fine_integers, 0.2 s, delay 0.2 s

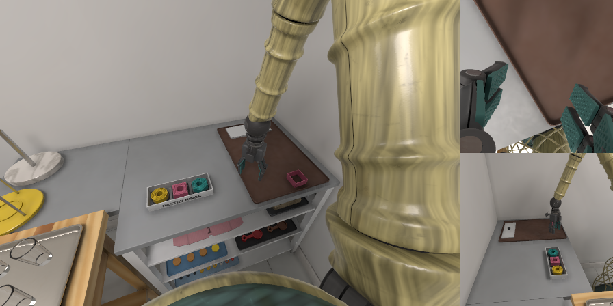R 563 -327 927, -1 1 -100, -76 -65 0, 76. Base. Head -24 41. Camera 128 -34 1479, 69 -31 -66, -41 -91 0
56271,-32681,92691,-28451,13127,251,7582,0,0,0,-4176,7152

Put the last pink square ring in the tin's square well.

53623,-40915,92547,-26247,17250,238,7582,19,1,2,-4170,7152
